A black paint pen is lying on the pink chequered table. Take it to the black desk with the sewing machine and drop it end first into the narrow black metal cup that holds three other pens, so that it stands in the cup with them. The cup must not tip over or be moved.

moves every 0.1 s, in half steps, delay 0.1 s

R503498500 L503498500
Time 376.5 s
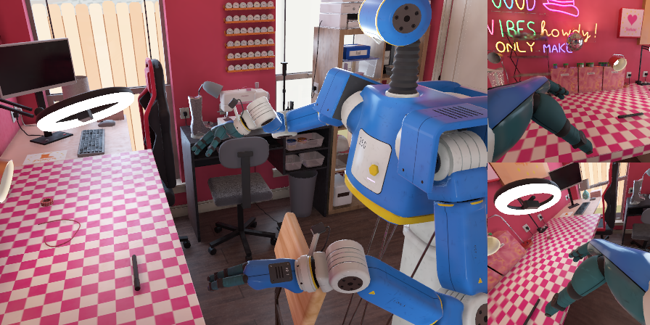C522 R467604540433556452455520587096t515488623i521606624m504606625e537606612 L497626413444565551582535545096t515512623i521394624m504394625e614647412

Rm500498500
Ri498500500m500481499
Ri496500500m500456485
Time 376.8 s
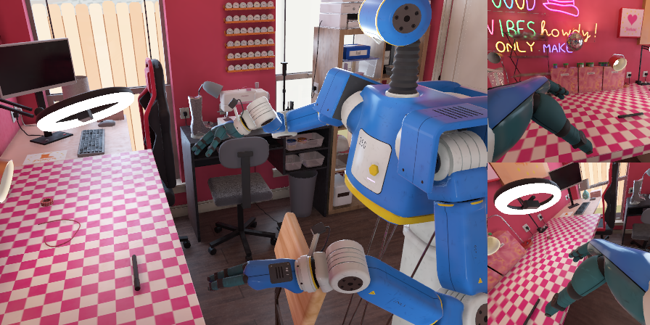C522 R467604540433556452455520587096t515488623i521606624m504605625e537606612 L497626413444565552582535545096t515512623i521394624m504394625e614647412

Ri495500500m501445462
Rm502458456
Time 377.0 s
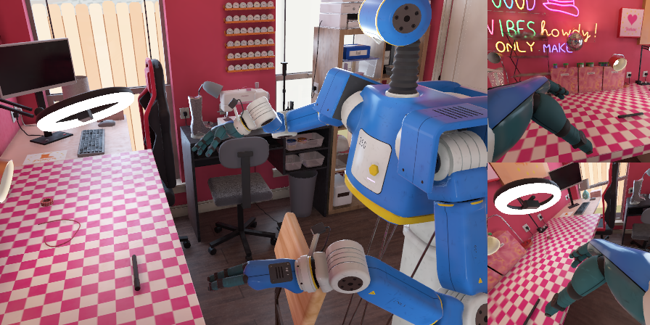C522 R467604540433556452455520587081t515488623i518606624m504562610e537606612 L497626413444565551582535545096t515512623i521394624m504394625e614647412

Ri498500500m502481468
Rm501495486
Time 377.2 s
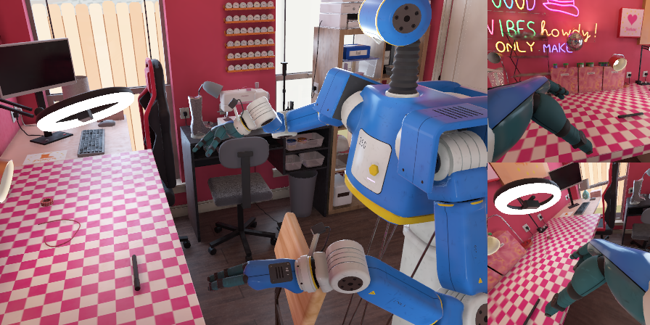C522 R467604540433556452455520587072t515488623i516604624m505546586e537606612 L497626413444565551582535545096t515512623i521394624m504394625e614647412

Rm501499493
Rt500501500i499499500
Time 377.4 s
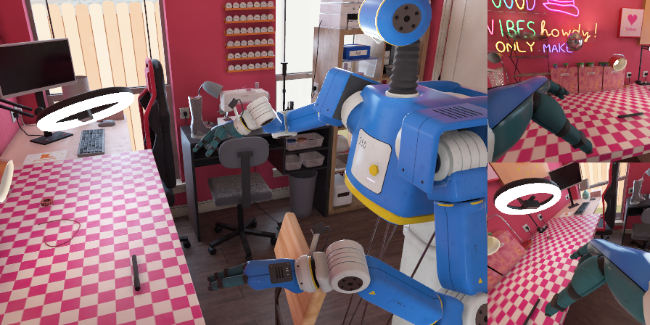C522 R467604540433556452455520587071t515488623i516605624m506543578e537606612 L497626413444565551582535545096t515512623i521394624m504394625e614647412

R491498493503494502500t500511501i499489501m500500497
R473502479508484503500t500514501
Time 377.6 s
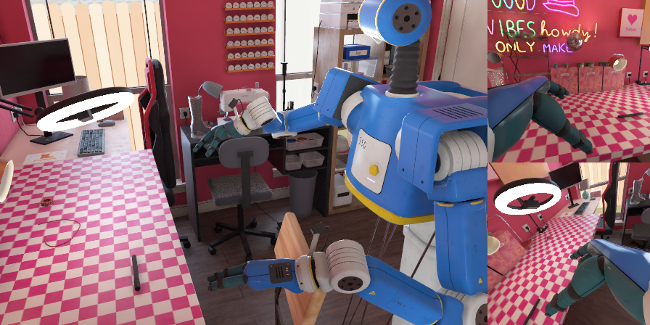C522 R467604540433556452455520587070t515489623i515604624m507543575e537606612 L497626413444565551582535545096t515512623i521394624m504394625e614647412

R455508467512476504500t500514499i500485496
R445514460515470504500t500511493i500487489
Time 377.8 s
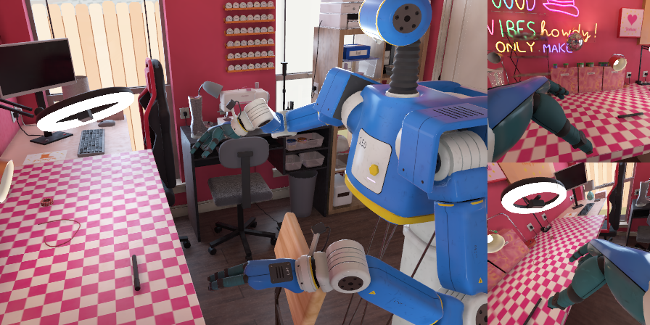C522 R464605538435557450449517584055t515499624i515594625m506543575e537606611 L497626413444565551582535545096t515512623i521394624m504394625e614647412

R439516455516466505500t500513485i501486483e479490488
R437520453516464505500t500511485i501489487e478492486
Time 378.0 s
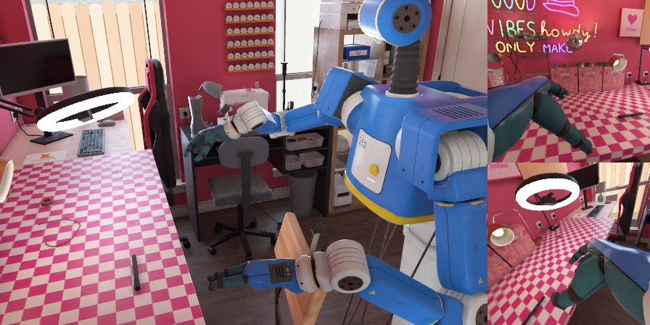C522 R458607534440559446441512580041t515507621i515583618m506543575e535606610 L497626413444565551582535545096t515512623i521394624m504394625e614647412

R436524452516464505500t501511489i501490493e475492483
R436526452516464505500t501505495i501497498
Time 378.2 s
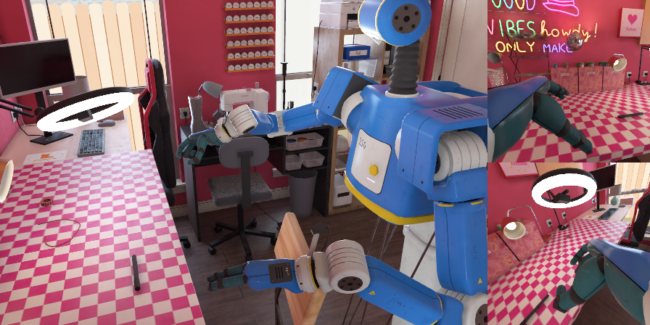C522 R452609529446562443432507573030t516515610i516576608m506543575e533605609 L497626413444565551582535545096t515512623i521394624m504394625e614647412

R436530452518462506500t500504498
R437534453518462506500t500506498i500497499m500500498
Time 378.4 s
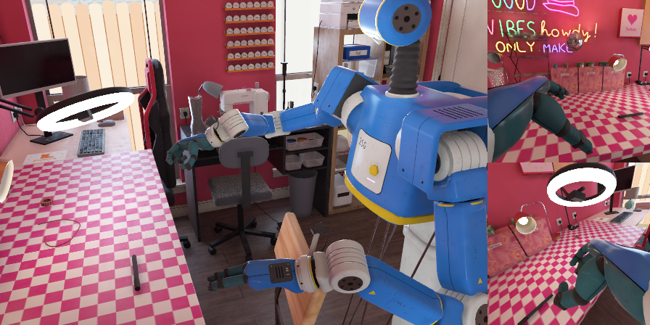C522 R446612525452564441424502564025t516519607i517573608m506543575e530604607 L497626413444565551582535545096t515512623i521394624m504394625e614648412

R439540455518462506500t500503499i500498500m500500499
R442544457518462506500t501506498i501493498m500500499
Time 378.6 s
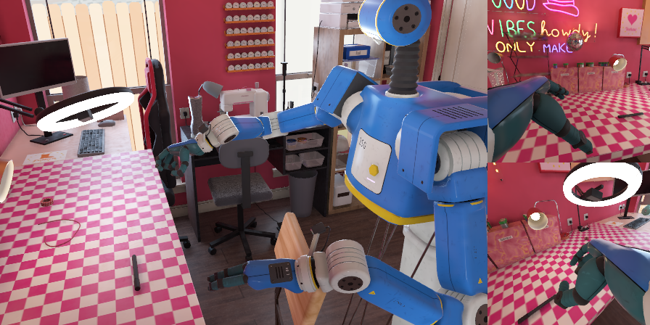C522 R440616520458567439416497554021t516522606i517572607m506544574e527604604 L497626413444565551582535545096t515512623i521394624m504394625e614648412

R444548458518462506500t501500501i500500501m500500501e471492469
R448552459516464505500t501504499i501494498m500500499e469492465
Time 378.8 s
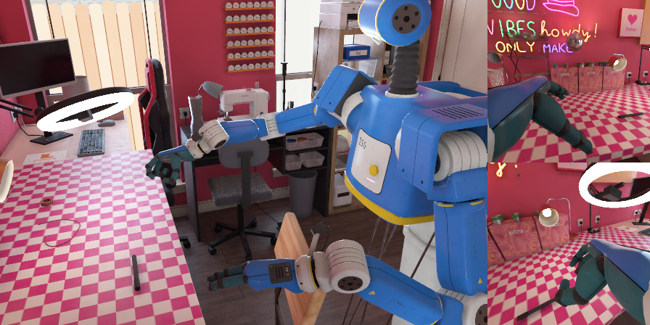C522 R434621516465570438410492543018t517524605i517569606m506544573e525604601 L497626413444565551582535545096t515512623i521394624m504394625e614648412

R450556463516464505500t500498501i500502501m500500501e467490464
R454562464518462504500
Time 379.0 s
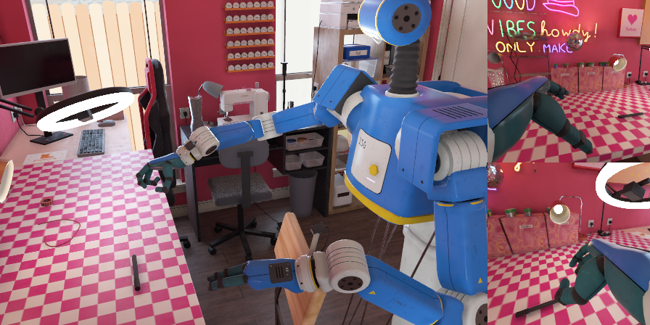C522 R428628511473574439405488528016t517525606i517568606m506543573e520603597 L497626413444565551582535545096t515512623i521394624m504394625e614647412

R458564467518462506500
R461566469518464506500
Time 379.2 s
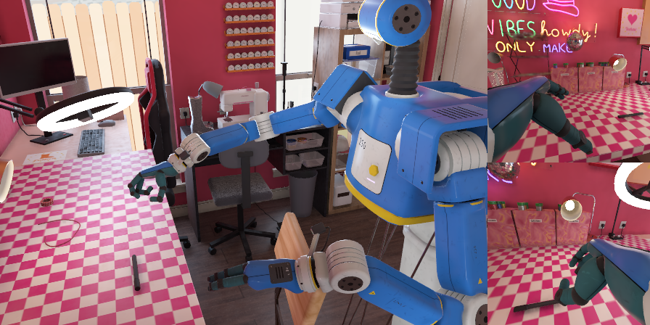C522 R425633509478577440403486518019t517523606i517570607m506543574e519602595 L497626413444565551582535545096t515512623i521394624m504394625e614648412

R465570473518464506500
R469572475516462505500
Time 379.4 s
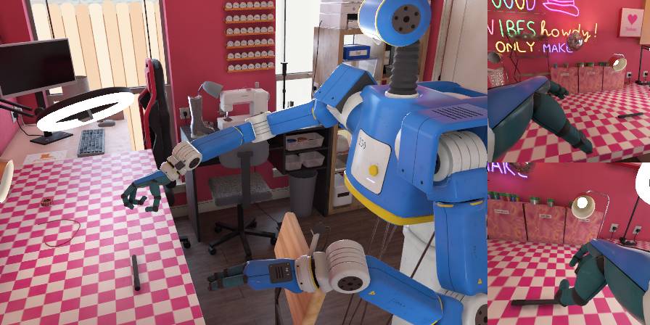C522 R421640506483580442402483505020t517523606i517571607m506543574e515601591 L497626413444565551582535545096t515512623i521394624m504394625e614648412

R473572479516464505500
R476568481516468505500
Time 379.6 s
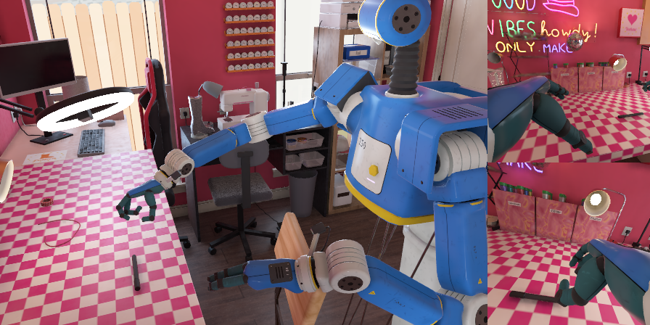C522 R418647504490583445402482491020t517522606i517571607m506543574e512599586 L497626413444565551582535545096t515512623i521394624m504394625e614648412

R483560486516472505500
R487554490513474506500
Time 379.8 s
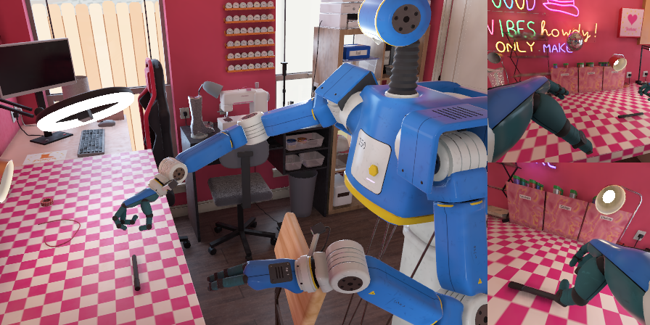C522 R416654502494586449404482481020t517522606i517571607m506543574e509599580 L497626413444565551582535545096t515512623i521394624m504394625e614648412

R495538493509480505500
R501520496
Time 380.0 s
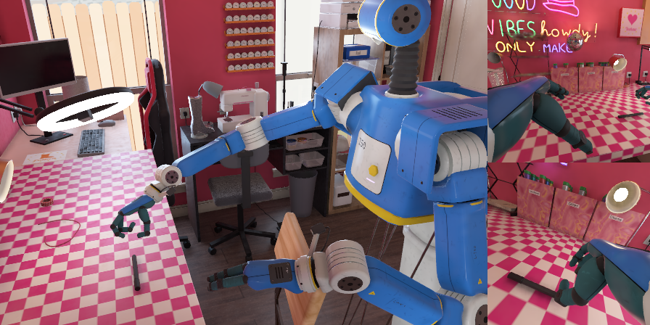C522 R414659501497588452406481472020t517522606i517571607m506543574e508601574 L497626413444565551582535545096t515512623i521394624m504394625e614648412

hold
hold
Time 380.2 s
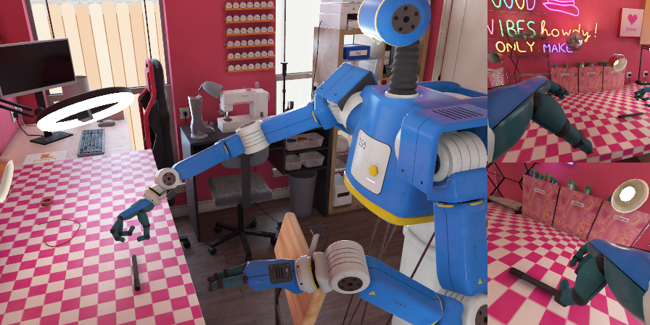C522 R414661501498588453407481469020t517522606i517571607m506543574e508603571 L497626413444565552582535545096t515512623i521394624m504394625e614648412

hold
hold
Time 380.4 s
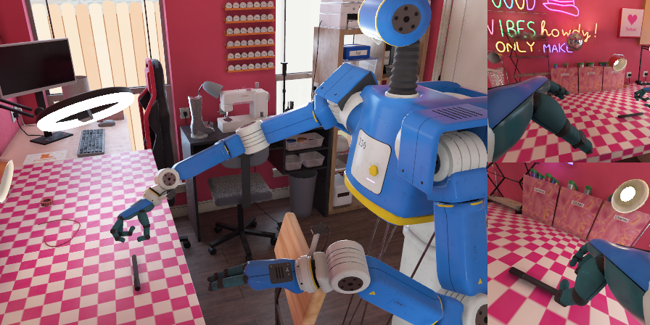C522 R414661501497588453407481469020t517522606i517571607m506543574e508603570 L497626413444565552582535545096t515512623i521394624m504394625e614648412

hold
R506492502
hold
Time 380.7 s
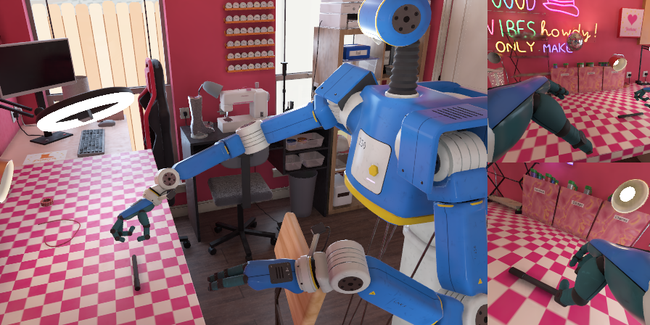C522 R414661501497588453407481469020t517522606i517571607m506543574e508603570 L497626413444565552582535545096t515512623i521394624m504394625e614648412

hold
hold
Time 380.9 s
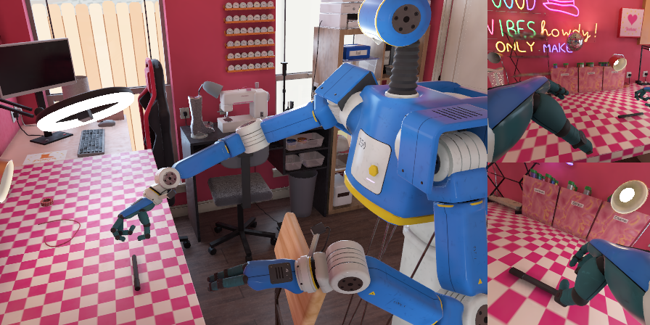C522 R414661501497588453407481469020t517522606i517571607m506543574e508603571 L497626413444565552582535545096t515512623i521394624m504394625e614648412

hold
R502516501t500501500
R499538502t500503499i500497499m500500499
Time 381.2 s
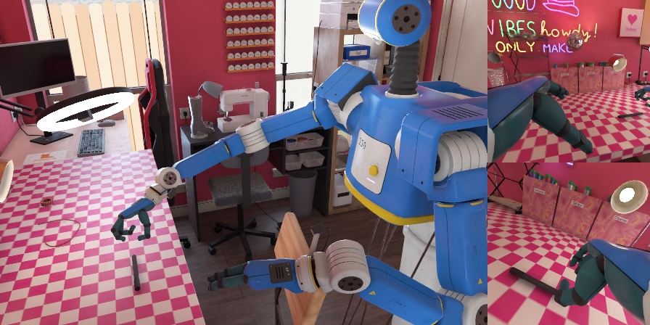C522 R415661501497588453407481469020t517522606i517571607m506543574e508603571 L497626413444565551582535545096t515512623i521394624m504394625e614648412

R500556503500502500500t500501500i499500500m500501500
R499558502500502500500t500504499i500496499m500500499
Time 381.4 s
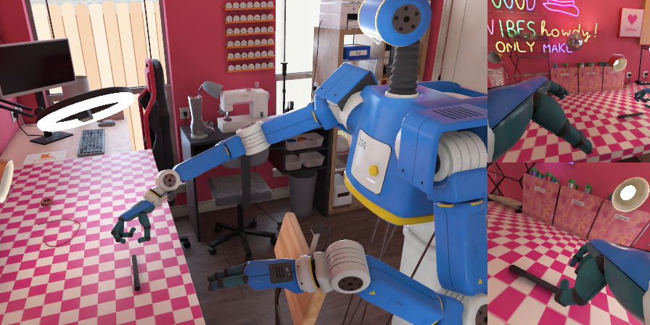C522 R414664501497588453407481469019t517523606i517570607m506543574e509605569 L497626413444565551582535545096t515512623i521394624m504394625e614648412

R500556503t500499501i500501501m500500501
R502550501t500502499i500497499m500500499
